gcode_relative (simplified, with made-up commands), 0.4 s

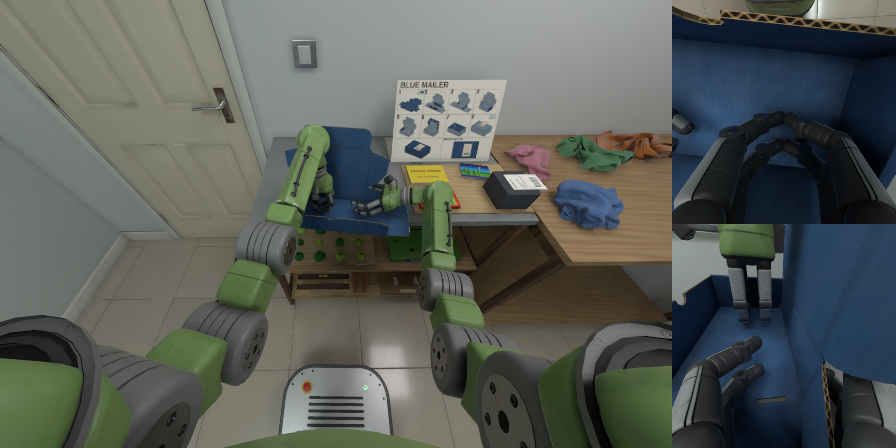R 660 -72 893, 26 91 -33, 97 -24 10, 47, tips 18 -32 146, 18 31 147, -18 32 147, -18 -32 146. L 635 55 877, -1 -4 -100, 4 100 -4, 0, tips 17 6 146, 18 -6 146, -18 -6 146, -18 6 146. Base. Camera 102 -1 1460, 62 1 -79, 1 -100 0

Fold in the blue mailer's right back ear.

T1 G91 G1 X0.1 Y2.9 Z1.2 A0.2 B0.2 C3.8 S46.2
T1 M100 (index) 0.0 0.6 -0.9
T2 G91 G1 X-7.1 Y1.2 Z0.1 A0.1 B0.0 C3.4 S0.0
T2 M100 (thumb) 0.0 -22.5 -14.1
T2 M100 (index) 0.0 31.8 -22.2
T2 M100 (middle) 0.0 32.1 -22.6
T2 M100 (ring) 0.0 -31.1 -21.5
